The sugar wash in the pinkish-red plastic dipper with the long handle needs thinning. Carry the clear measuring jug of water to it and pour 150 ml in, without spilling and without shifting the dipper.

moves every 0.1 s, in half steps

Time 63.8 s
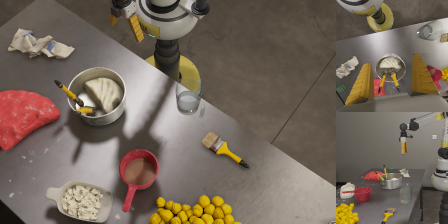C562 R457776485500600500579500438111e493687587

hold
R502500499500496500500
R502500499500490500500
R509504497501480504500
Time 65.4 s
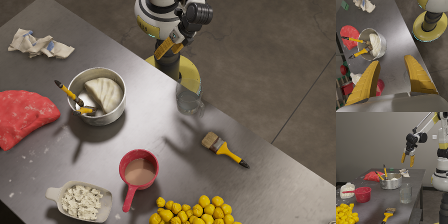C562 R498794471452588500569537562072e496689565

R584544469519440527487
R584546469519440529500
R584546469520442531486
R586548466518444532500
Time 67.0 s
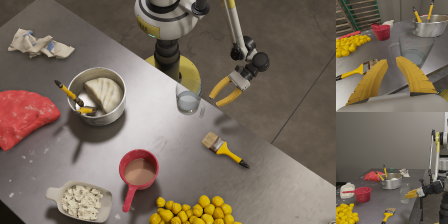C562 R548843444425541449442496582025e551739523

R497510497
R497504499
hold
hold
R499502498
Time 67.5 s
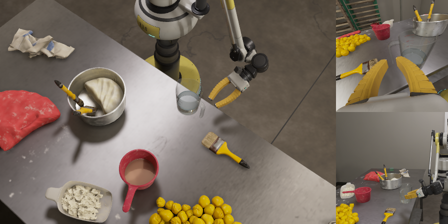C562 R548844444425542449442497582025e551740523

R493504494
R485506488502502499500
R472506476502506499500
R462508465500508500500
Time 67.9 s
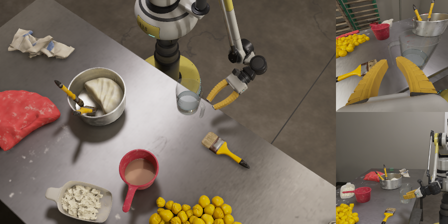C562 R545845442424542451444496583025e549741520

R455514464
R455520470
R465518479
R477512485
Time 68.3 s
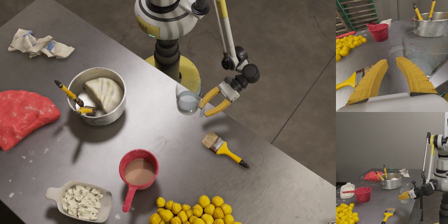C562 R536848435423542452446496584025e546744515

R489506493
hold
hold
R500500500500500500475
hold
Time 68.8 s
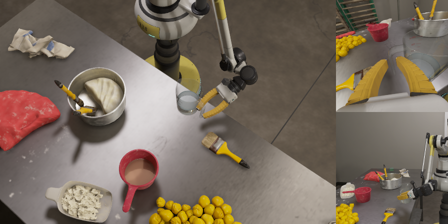C562 R534849434423542452446496584025e545744514

hold
hold
hold
R500500500
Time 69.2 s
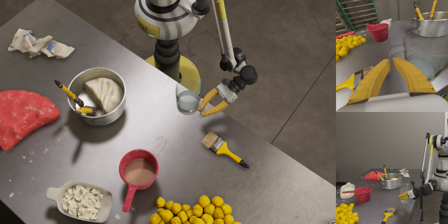C562 R534849434423542452446496584007e545744514

hold
hold
R500494500
R500484500500502500500
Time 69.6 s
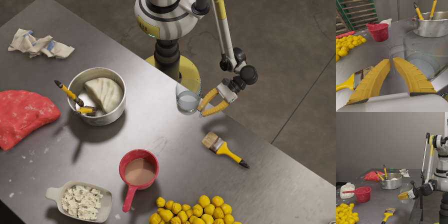C562 R534849434423542452446496584007e545744515

R500468500503504501500
R499454498505506502500
R497442492509508507500
R495436481512508510500
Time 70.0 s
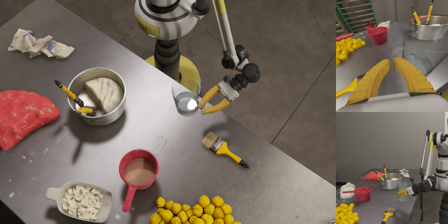C562 R534840433421543457449494586009e543738516

R490440450
R484450423503496503500
R480462405497488499500
R478468401492484495500
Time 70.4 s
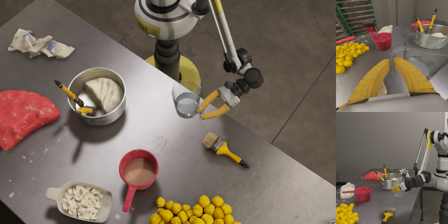C562 R531830419421543457449491585008e537736514

R477472402489482493500
R476476400488480492500
R476478400490478489500
R476478400490478489500
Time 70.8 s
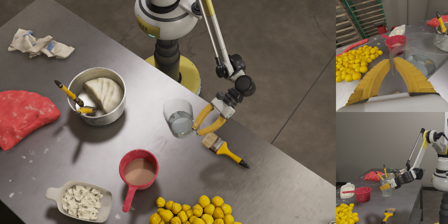C562 R526825398431545444438503579008e530734510

R475476403489480487500
R475474403487480488500
R472472402486480484500
R470470402485480482500
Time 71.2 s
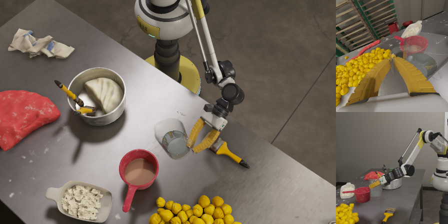C562 R521821380442547433431515571008e522735506

R470468407484480480500
R469464411483480478500
R469464422482482475500
R471468434482486475500
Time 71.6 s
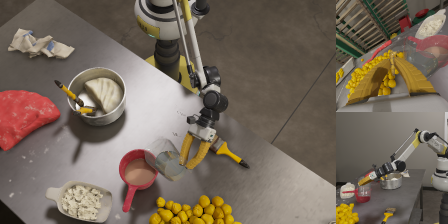C562 R514813358461547421427538558008e513735503

R472472448482488475500
R477476466483492477500
R483480483484494480500
R489486493488496485500
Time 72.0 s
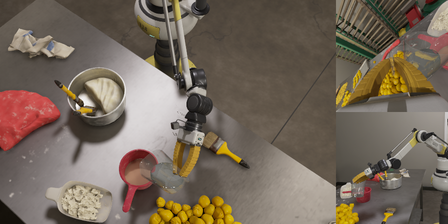C562 R509808350474543413433557548008e507734502

R491492499492498490500
R494494500496500495500
hold
hold
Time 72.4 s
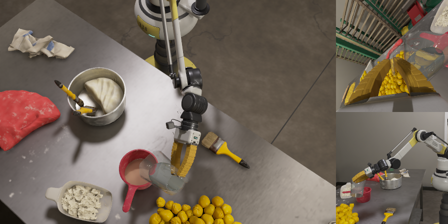C562 R507808350477540411436563545007e505733502

hold
hold
hold
hold
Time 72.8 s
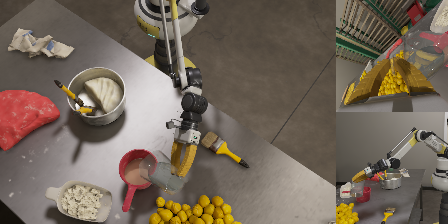C562 R507808350477540411436563545007e505733502

hold
hold
hold
hold
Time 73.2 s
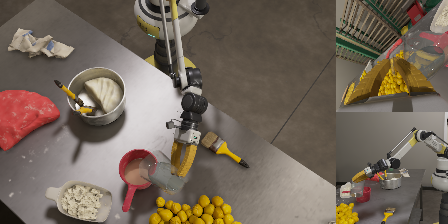C562 R507808350477540411436563545007e505733502

hold
hold
hold
R499498503499500498500
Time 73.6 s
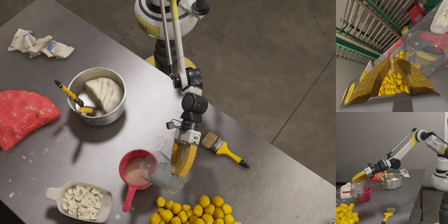C562 R508808350477540411436563545007e505733502

R495498504498500494500
R491498503495500491500
R486500503494502489500
R484500504495504487500
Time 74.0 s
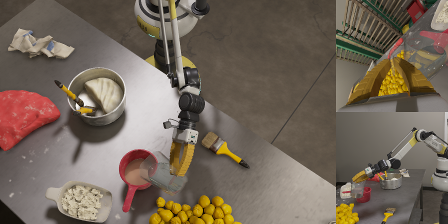C562 R506808350479539410440568543007e504732503

R486498503495502487500
R487494505493502488500
R488492507493500488500
R488490507493500488500
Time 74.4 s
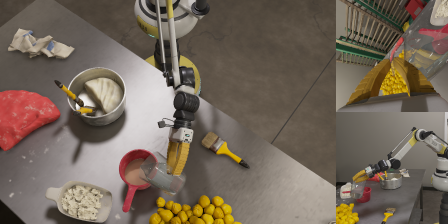C562 R503808351483537409450576540007e502731503

R486490507493500488500
R486490507491500488500
R486490507492500490500
R488492507494500489500
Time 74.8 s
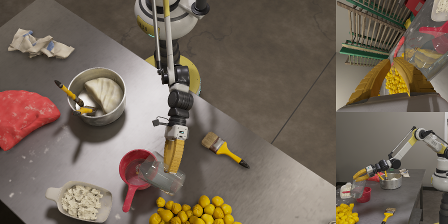C562 R500806352486533407457583536007e499729504

R491494505495500493500
R495496504497500497500
hold
hold
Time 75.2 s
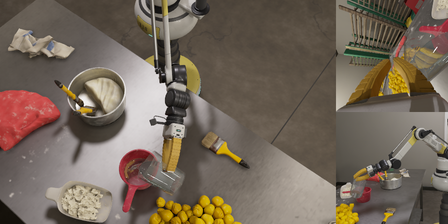C562 R499806353488531406461586533007e498729504

R500496500500500500500
hold
hold
R499498503
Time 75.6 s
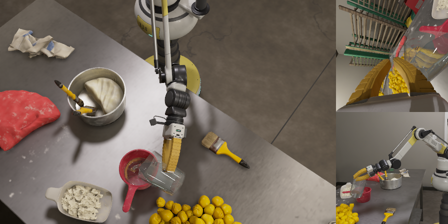C562 R499805353488531406461586533007e498729504

hold
hold
hold
hold
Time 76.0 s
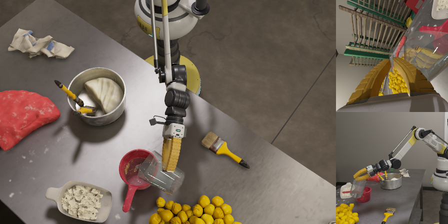C562 R499805353488531406461586533007e498729504

hold
hold
hold
R504500499501500504500
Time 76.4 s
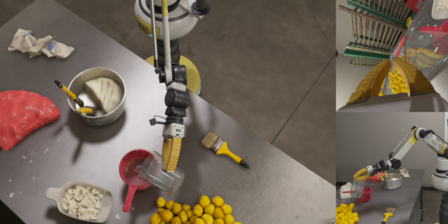C562 R499805353488531406461586533007e498729504

R509502497505500507500
R517506494509500514500
R521510492513500523500
R526510488517502528500
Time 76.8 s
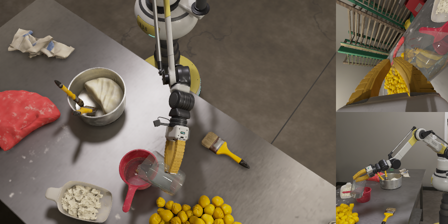C562 R502807351484535408453579538007e501730503

R527506488520502531500
R524502491520502531500
R524500495518502532500
R524506506519504534500
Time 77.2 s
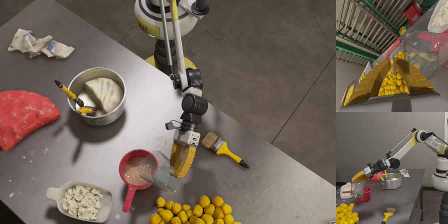C562 R507808349474543414437560549007e506734502

R528516519519504534500
R530524542518508532500
R531528561518510532500
R534530581518514532500
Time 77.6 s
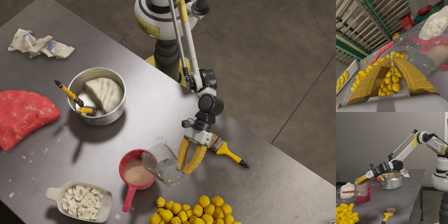C562 R513813357460546421428537558008e513736502

R535532594517516530500
R533532601516518526500
R532530603517518522500
R530528604516518520500
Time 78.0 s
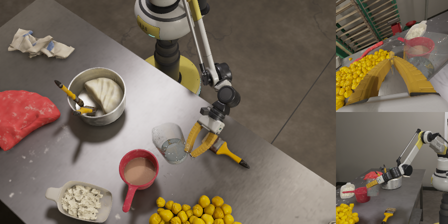C562 R520820377443545431430517569008e522735506

R528524605515520518500
R528524609514520516500
R528522609514520516500
R526520610516522515500
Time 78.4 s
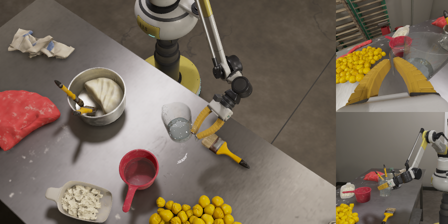C562 R526825399430543443438503578008e530735510

R526520610516522513500
R522526607513522512500
R522532607512520510500
R522542601
